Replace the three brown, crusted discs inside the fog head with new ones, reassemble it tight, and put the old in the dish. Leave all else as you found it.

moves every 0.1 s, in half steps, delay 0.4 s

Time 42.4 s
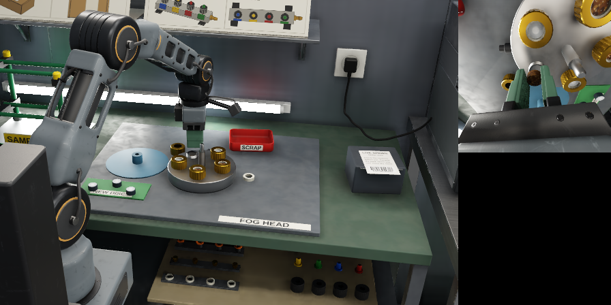C528 R487654558502600502499502400020e449570489

R593500566518500486500
R588500572518500486500
R578510575519500487500
R567520570518500489500
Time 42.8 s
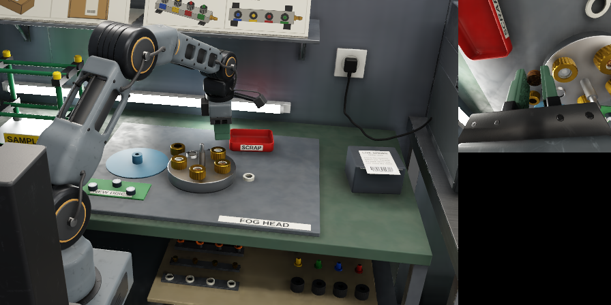C528 R507653569510599514500514401020e458578494

R547526552512500492500
R528524535508500494500
R511514518
hold
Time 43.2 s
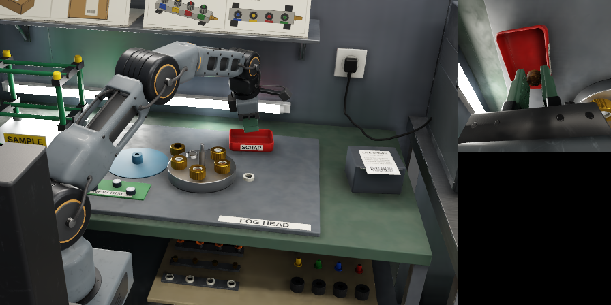C528 R524656584518595526502526403020e467595503

hold
hold
hold
R501514501
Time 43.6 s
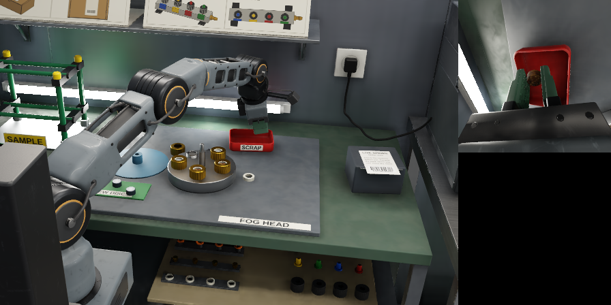C528 R528659589521593529503530404020e469602505

R501526501
R500534500
R500532500
R500524500
R500516500500500500510
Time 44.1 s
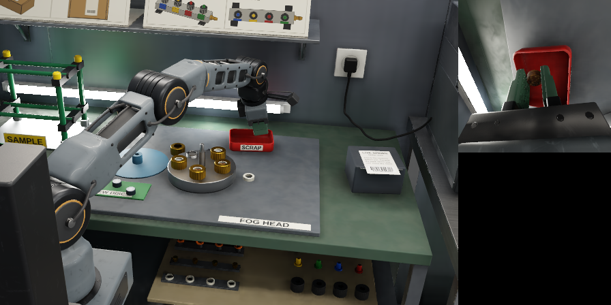C528 R528662589521593529503529404020e469603506

hold
R500502500
hold
hold
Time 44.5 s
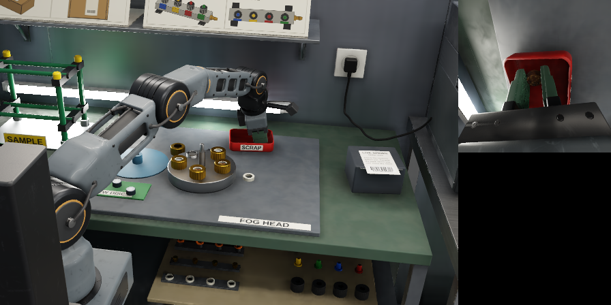C528 R528667589521593529503530404020e469605506

hold
hold
hold
R499486499
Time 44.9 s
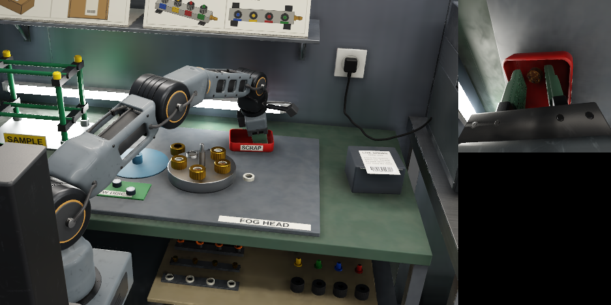C528 R528667589521593529503530405030e469605506

R496466496
R481444488499500501500
R460434476495500503500
R434448457493500505500
R413472444492500506500
R402490435489500506500
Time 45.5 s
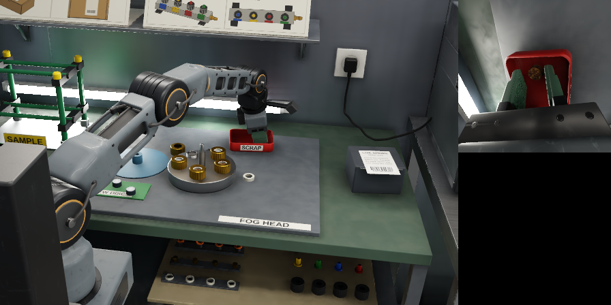C528 R527663588521593529502530404030e468600505

R401500431489500506500
R403502428489500509500
R403502425489500509500
R405502424489500509500
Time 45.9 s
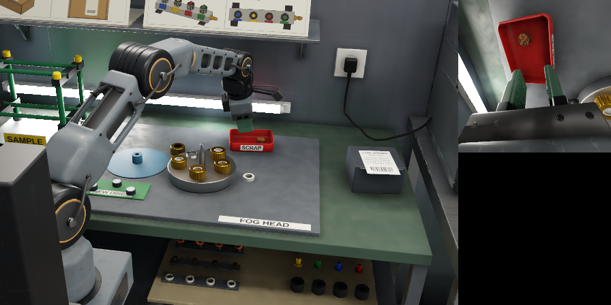C528 R511653578517595524501525403030e458579496

R409502422488500508500
R409502419488500508500
R411500419489500509500
R413500418489500509500
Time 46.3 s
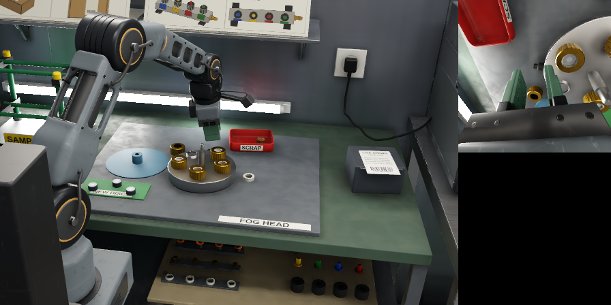C528 R490653562512598517500517402030e447566485

R414502416489500506500
R418506414489500506500
R423512416489500509500
R438528432491500508500
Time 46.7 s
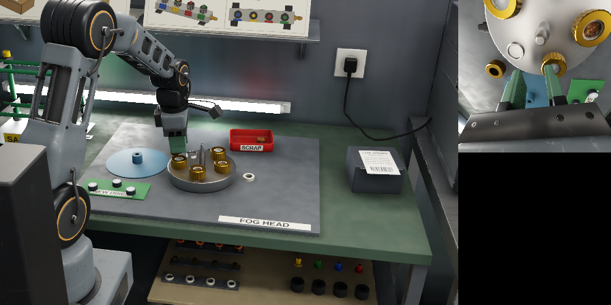C528 R470653544506599510499510400030e437558472

R456544450493500505500
R477542474
R491532489
R497516497499500501500
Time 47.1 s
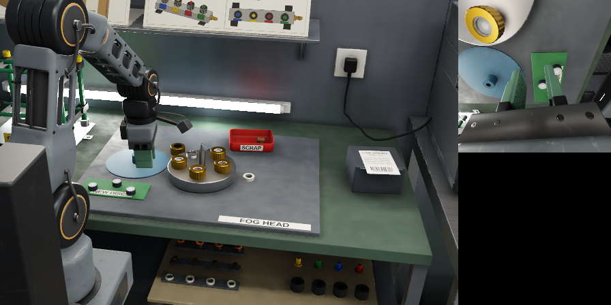C528 R453655526502600502499502400030e431554460

R500504500
hold
hold
R500508500
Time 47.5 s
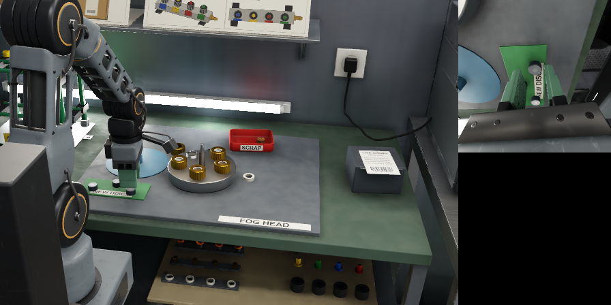C528 R449664521500600500499500400030e431554462

R500516500
R500520500
R499518501
R500514500
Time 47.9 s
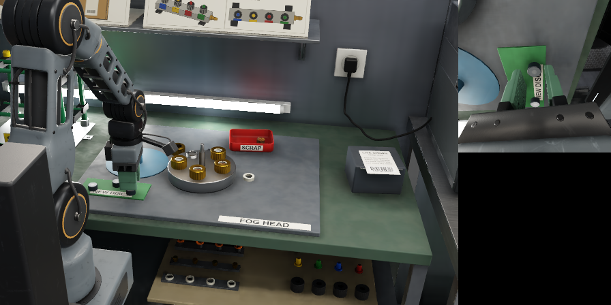C528 R449664521500600500499500400030e431554463

R500508500
R501504501
hold
R500500500
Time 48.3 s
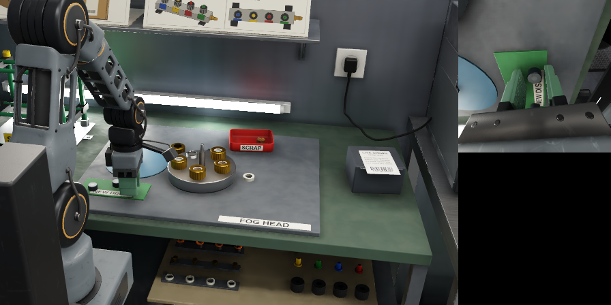C528 R449668521500600500499500400030e432555466

R500500500500500500484
hold
hold
hold
hold
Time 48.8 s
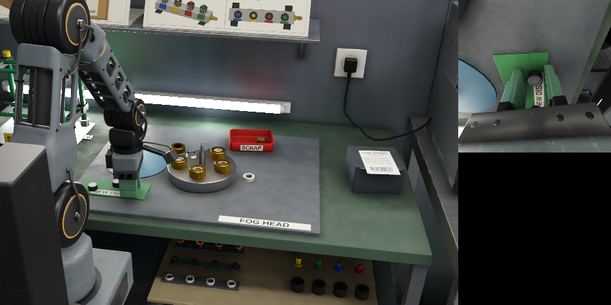C528 R449669521500600500499500400030e432555466

hold
hold
hold
R503484503
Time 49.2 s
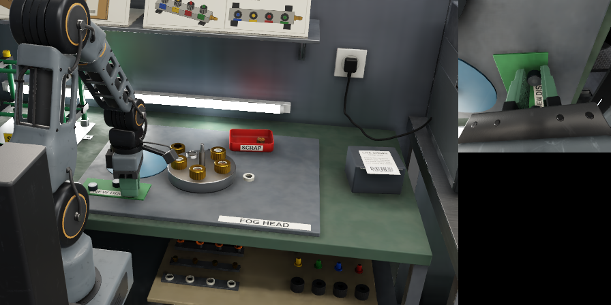C528 R449669521500600500499500400020e432555466

R510464509
R529446528
R545438548
R562452566
R573476578
R580492584
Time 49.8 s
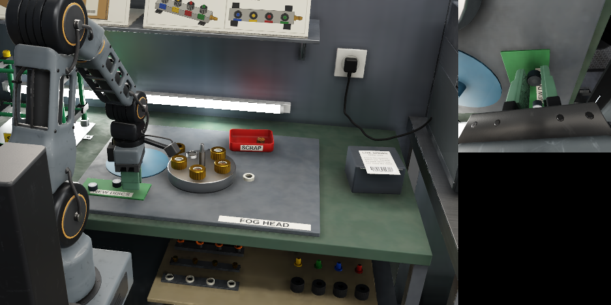C528 R452662524500600500499500400020e432555464

R579500583
R574502576
R567504570
R550512552
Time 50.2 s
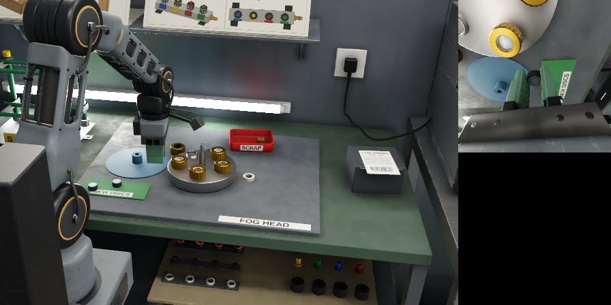C528 R467655540499600499499499400020e439559474

R530518532
R512512516
hold
hold
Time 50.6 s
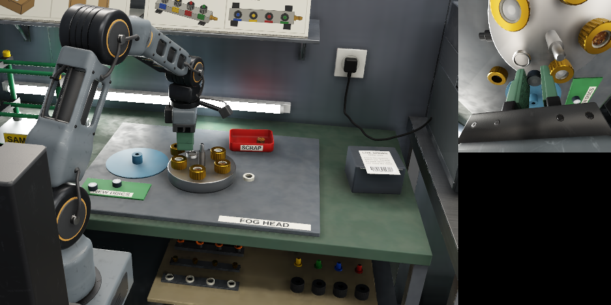C528 R481656555499600499499499400020e447568487

hold
R500508500
R501514499
R501516499
R500512500
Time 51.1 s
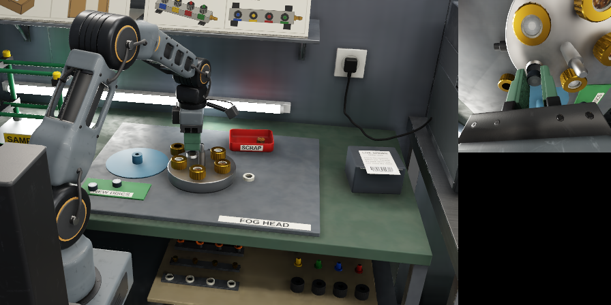C528 R483657557500600500499500400020e448569489

R499510501
R500508500
R500506500
R500508500
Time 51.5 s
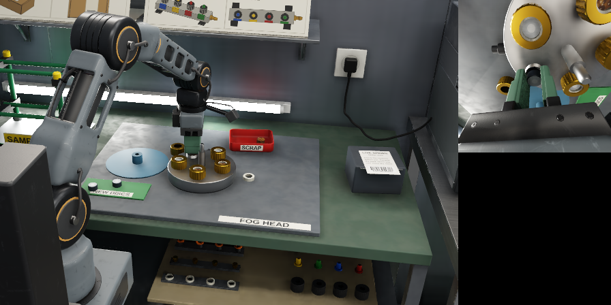C528 R483660557500600500499500400020e449570490

hold
hold
hold
R500500500
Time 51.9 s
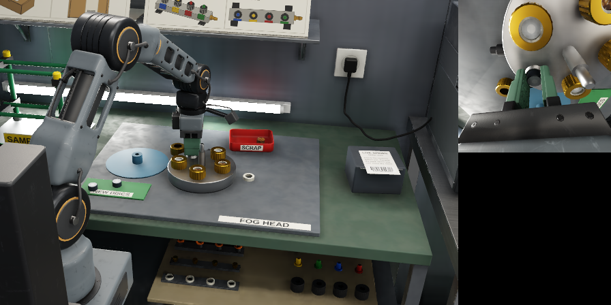C528 R482661557500600500499500400020e449570490

hold
hold
hold
R500500500500500500510
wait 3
R500494500
R501482499
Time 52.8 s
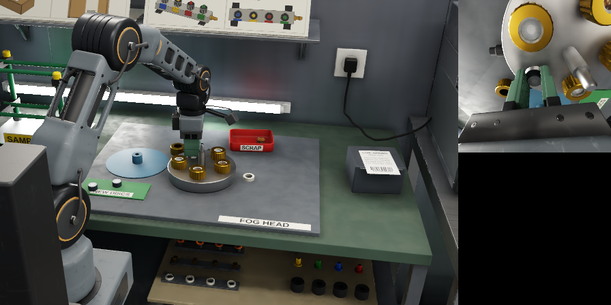C528 R482661557500600500499500400022e449570490

R511466499500500500506
R533456499
R558458495
R585476485
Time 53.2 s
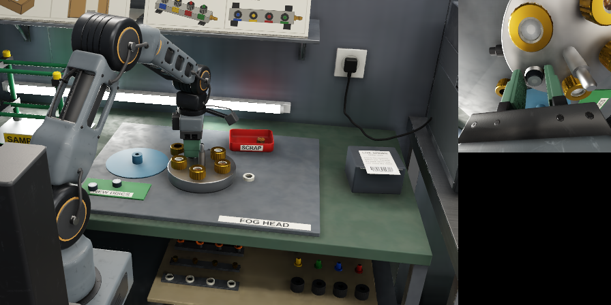C528 R483661557500600500499500400030e449570490

R603498474
R605516457
R595532447
R572552449
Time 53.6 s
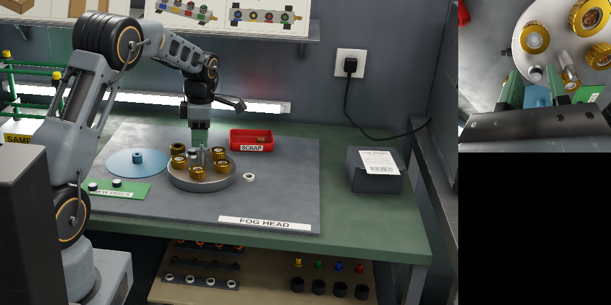C528 R492652556500600500499500400036e453571488

R547558459
R523546477
R507528493
R501512499
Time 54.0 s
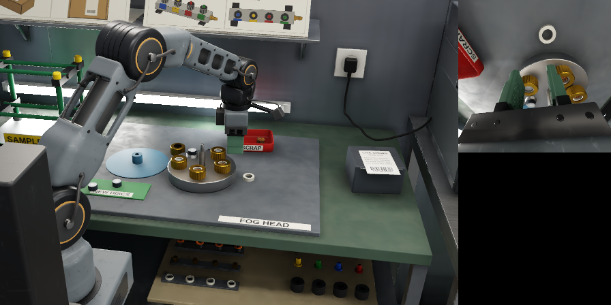C528 R513657546499600500499500400036e463575487

hold
hold
hold
R500508500
